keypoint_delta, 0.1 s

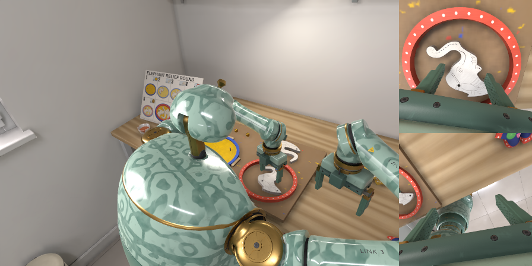R 312 601 463, 0 100 0, 57 0 -82, 110. L 187 746 715, -1 100 -1, 54 0 -84, 76. Base. Camera 1597, -8 58 81, 99 13 0

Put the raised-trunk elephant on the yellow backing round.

R500500500 L500515500501499501501499500 B500500500
